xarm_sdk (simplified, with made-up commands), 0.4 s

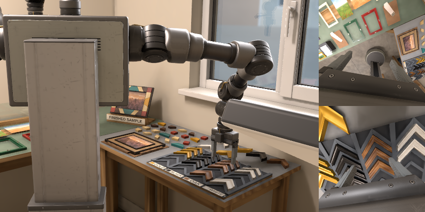R 308 -575 42, 0 1 -100, -80 -60 0, 95. L 587 235 498, 0 0 -100, 0 -100 0, 110. Base. Camera -1146 -184 619, 97 -8 -23, -8 -100 2
right.set_servo_cartesian([307.7, -575.0, 41.7, -180.0, 0.4, -53.1])
right.set_gripper_position(733)
left.set_servo_cartesian([587.3, 235.3, 498.1, -180.0, 0.0, 0.0])
left.set_gripper_position(850)
base.move(0.0, 0.0, 0.0)

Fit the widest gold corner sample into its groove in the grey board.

right.set_servo_cartesian([409.5, -602.6, 41.5, -180.4, 0.3, -53.6])
left.set_servo_cartesian([587.7, 235.4, 498.0, -180.0, 0.0, 0.0])
base.move(-0.3, 0.0, 0.0)
